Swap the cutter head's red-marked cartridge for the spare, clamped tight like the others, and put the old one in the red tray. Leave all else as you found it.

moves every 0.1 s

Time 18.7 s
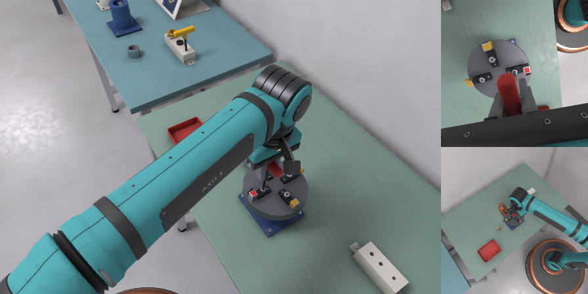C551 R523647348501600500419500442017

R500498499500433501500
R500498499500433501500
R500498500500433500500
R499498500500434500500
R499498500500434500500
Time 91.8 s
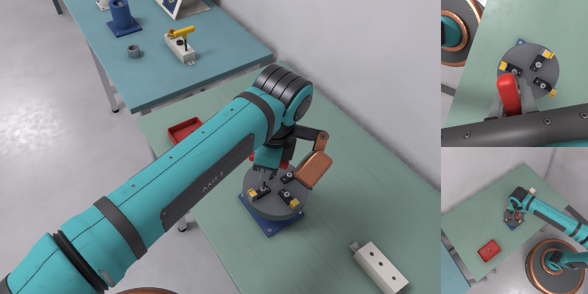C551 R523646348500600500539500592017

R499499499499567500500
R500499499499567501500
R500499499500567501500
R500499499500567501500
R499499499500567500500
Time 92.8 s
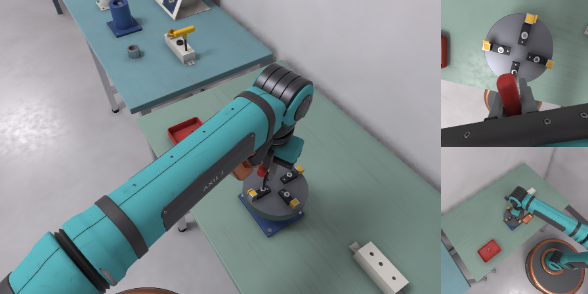C551 R523646348500600500586500449017

hold
R499496499500478501500
R499494499500455501500
R499493499500438501500
R499496499500435500500
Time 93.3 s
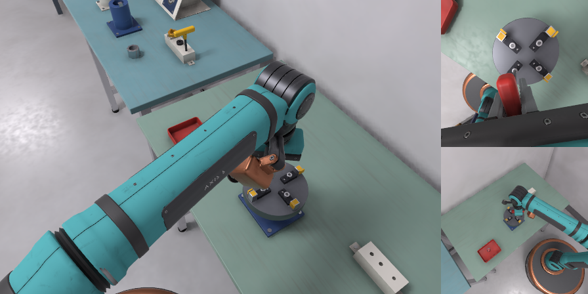C551 R523645348499600500600501500017

R500498499500435499500
R499499499500435499500
R499498499500435500500
R499498500500435500500
R500499500501436500500
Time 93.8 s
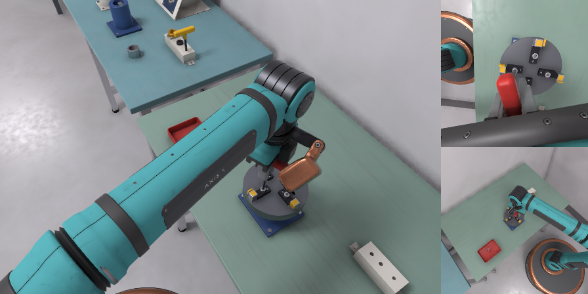C551 R523645348499600499553501585017

R499499499501436500500
R499499499501435500500
R499498499500435500500
R499499499500435500500
R499499499501435500500
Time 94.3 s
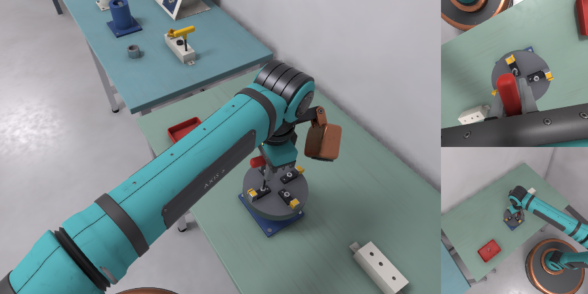C551 R523645348500600499456501590017

R499499499501435500500
R499498499501435500500
R499499499500435500500
R500499499501435500500
R500499499501435501500
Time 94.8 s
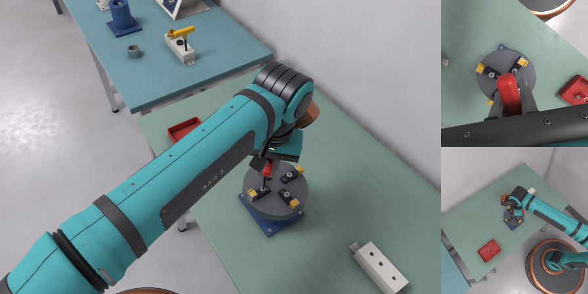C551 R523645348500600500400500510017

R500499499501435501500
R499499499500436500500
R499499499500436500500
R499498499500435500500
R499499499500435500500
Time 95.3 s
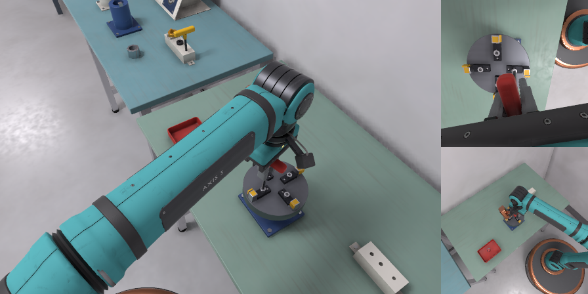C551 R523645348500600500439500421017

R500499499500435500500
R499500499500435500500
R500502499500449501500
R499504500500471501500
R500504500499493500500
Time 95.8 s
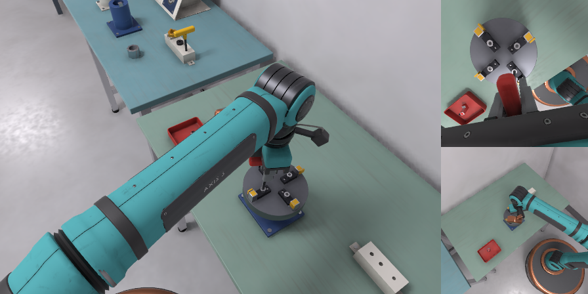C551 R523646348499600500510500400017

R499502499499507500500
R499499499500525500500
R499498499500544500500
R499498499500559500500
R499498499500565500500
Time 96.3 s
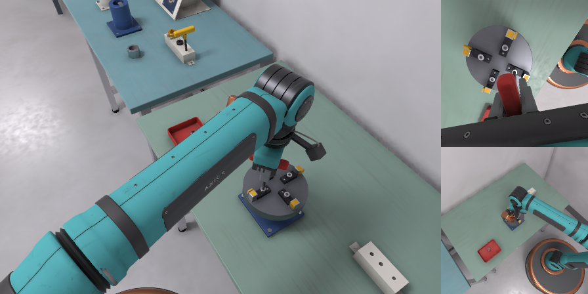C551 R523647348500600500455500411017

R499498499500566500500
R499499499500567500500
R499499499500567500500
R498499499500567499500
R498499499500567499500
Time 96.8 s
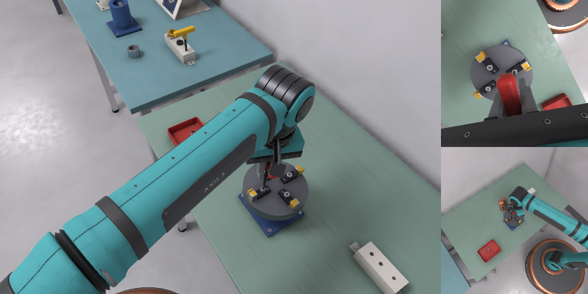C551 R523647348500600500400500494017

R499499499500567500500
R499499499500567500500
R499499500499567500500
R499499500499567500500
R499499499499567500500
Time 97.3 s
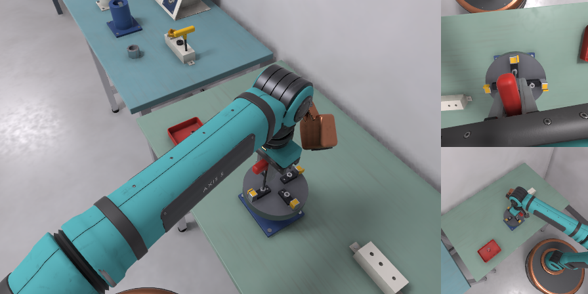C551 R523647348500600500445500583017

R499499499500567500500
R499499499500566500500
R499499499499566500500
R499499499499566501500
R499499499499566501500
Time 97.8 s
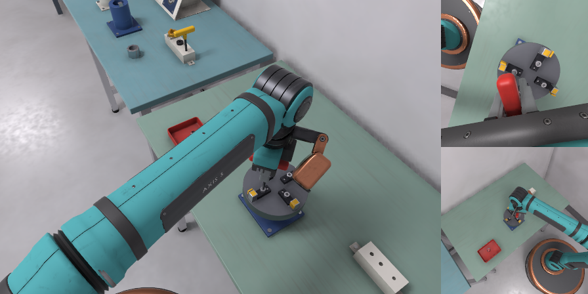C551 R523647348500600500543500590017

R499499499499566500500
R499499499499567500500
R499499499499567501500
R500499499499567501500
R500499499499567501500
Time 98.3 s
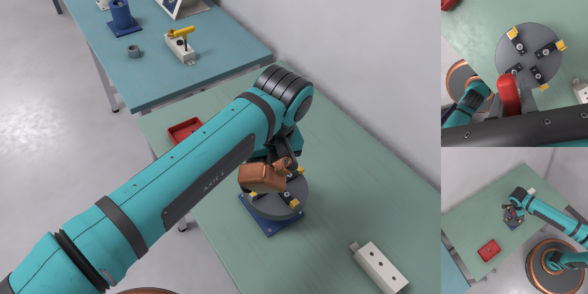C551 R523647348500600500600500508017

R499499499499567500500
R499499498500556500500
R499499498500534500500
R499498498500514501500
R499498499
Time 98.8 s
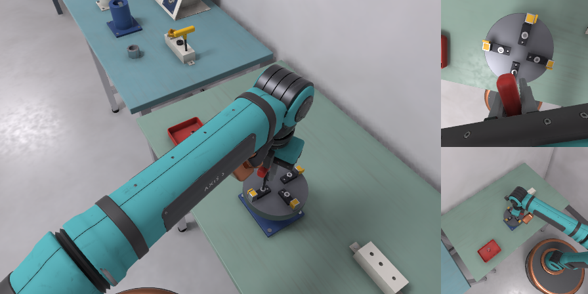C551 R523647348500600500586500449017

hold
hold
R499496499500477500500
R499493499500455500500
R499493499500438500500
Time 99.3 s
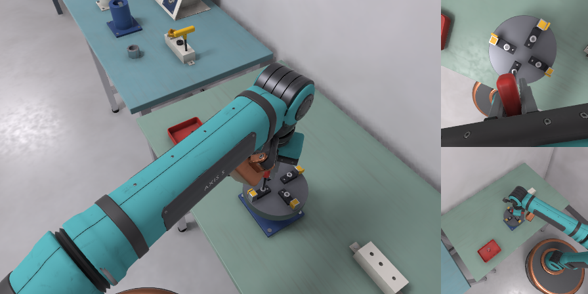C551 R523646348500600500598500480017

R499495499500436500500
R499498499500435500500
R499499499500435500500
R499499499500435500500
R499499500500435500500
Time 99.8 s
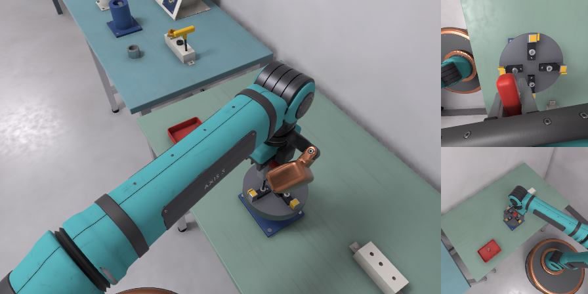C551 R523645348499600499569501573017

R499498500501435500500
R499499499501435500500
R499499499501435500500
R499499499500435500500
R499498499500435500500
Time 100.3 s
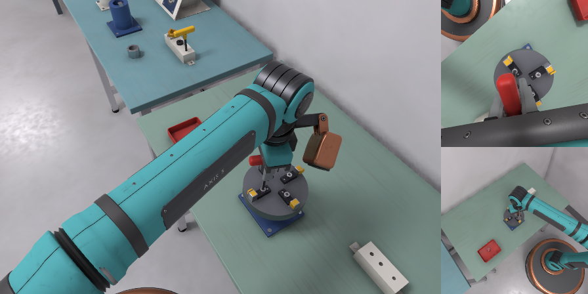C551 R523645348500600499474501597017

R500498499501435500500
R499499499501435501500
R499499499501435501500
R499499499500435501500
R500499499501435500500
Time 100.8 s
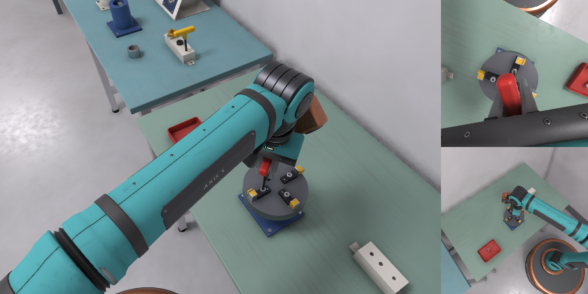C551 R523645348500600499404500529017

R500499499501435500500
R499499499501435500500
R499498499501436501500
R499499499500436501500
R500499499500436501500
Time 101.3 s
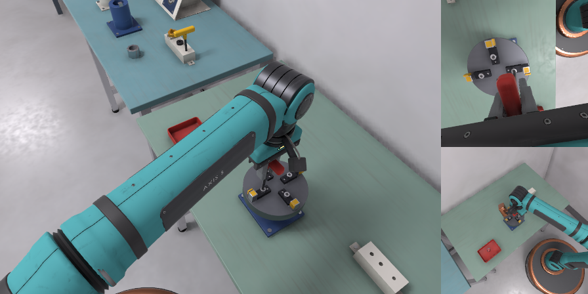C551 R523645348500600500424500435017

R500499499500435500500
R500499499501435500500
R499500499500435500500
R499502499500449500500
R499504500500471500500
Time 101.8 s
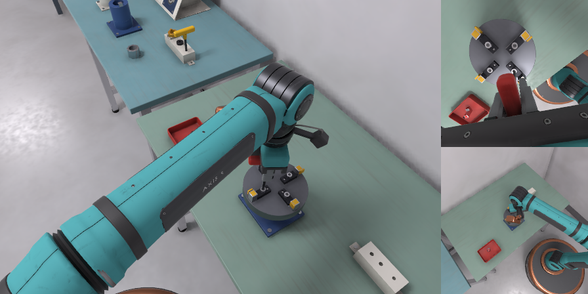C551 R523646348500600500507500400017

R499503499500493500500
R499502499500507500500
R499500499499525501500
R499499499499544501500
R499499499499559501500
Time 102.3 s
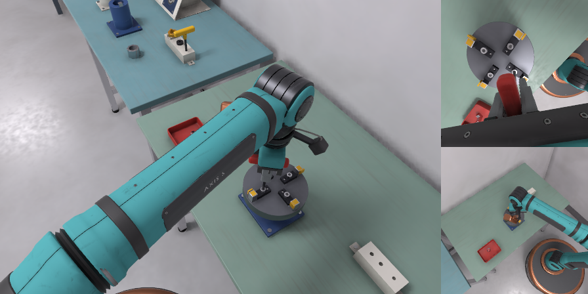C551 R523647348499600500475499403017

R499499499500566500500
R499499499500567499500
R499499499500568499500
R499499499500567500500
R499499499500567500500
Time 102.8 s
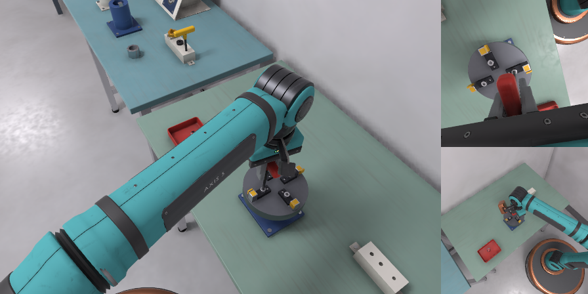C551 R523647348499600500404499473017

R499499499500567500500
R498499499499567499500
R498499499499567499500
R499499499499567500500
R499499499500567500500
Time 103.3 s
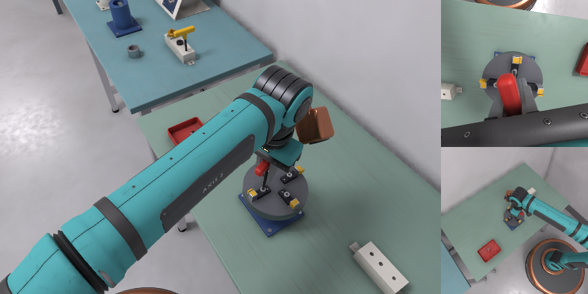C551 R523647348500600501429500570017

R499499499499567501500
R499499499499567500500
R499499499499566500500
R499499499499566500500
R499499499499567500500
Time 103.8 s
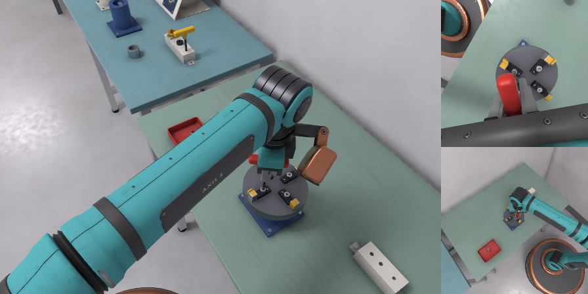C551 R523647348501600500524499597017

R499499499499567501500
R499499499499567501500
R499499499500567501500
R499499499500567501500
R499499499500567501500
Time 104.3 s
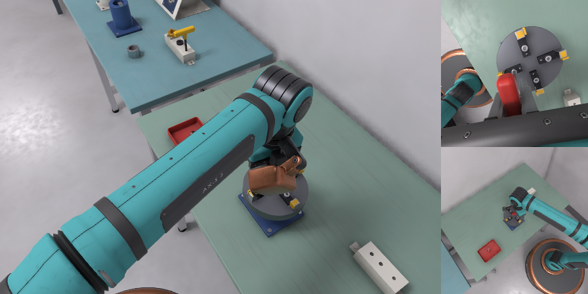C551 R523647348500600500596500528017

R499499499499566501500
R499499499499567501500
R499499499500556501500
R499499499500535501500
hold
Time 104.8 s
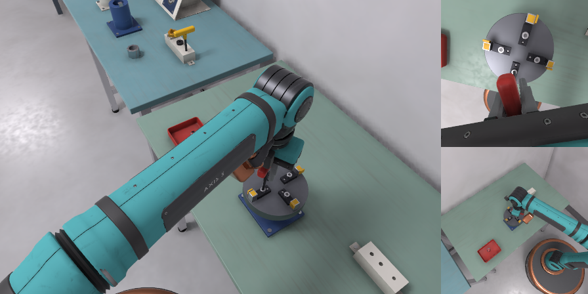C551 R523647348500600500586500449017

hold
R499499499500500500500
hold
R499497499500490500500
R499495499500468500500
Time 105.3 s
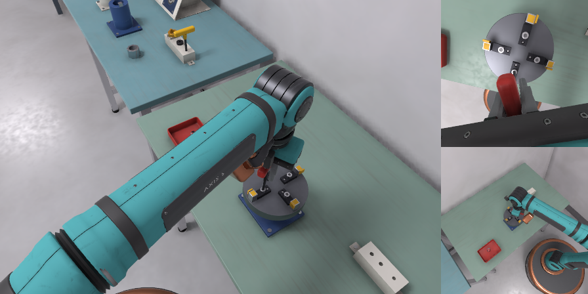C551 R523647348500600500589500454017

R498493499500448500500
R499494499500438500500
R499497499500436500500
R500499499500435500500
R499499499500435500500
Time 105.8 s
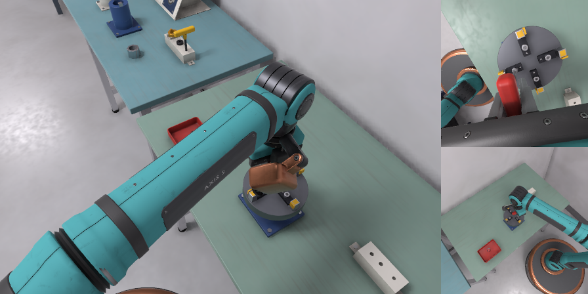C551 R523646348499600500589501546017

R499498499500435500500
R499498500501435500500
R499499500501435500500
R499499499501435500500
R499499499501435499500
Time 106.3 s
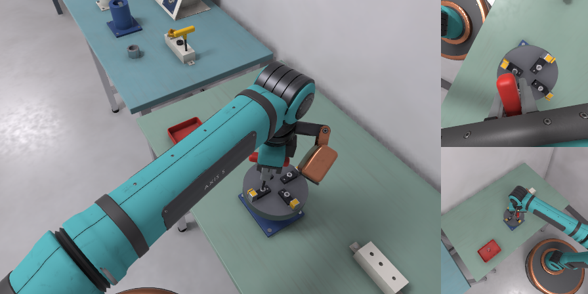C551 R523645348499600499507501600017

R499499499501435499500
R499499499501435500500
R499499499500435500500
R499499499500435500500
R499498499501435500500
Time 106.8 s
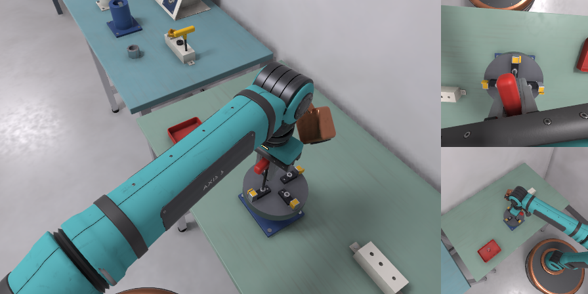C551 R523646348500600499419500559017

R499498499501435500500
R500499499501435500500
R500499499500435500500
R500499499500435500500
R499499499500436501500
